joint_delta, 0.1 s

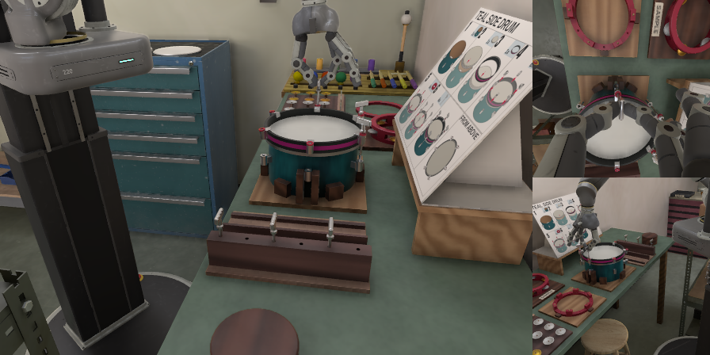R joints -52 36 8 99 -24 48 25, 384 496 218, 9 5 -99, 86 49 10, 2, tips 0 -13 175, 30 94 176, 0 12 177, -30 95 176. Torso joints 891. Base. Camera 954 -342 468, -59 65 -47, 75 66 -2

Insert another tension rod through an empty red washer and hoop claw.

R499512498505502479510498t500513494i500500500m500481491r500500500 B500500500
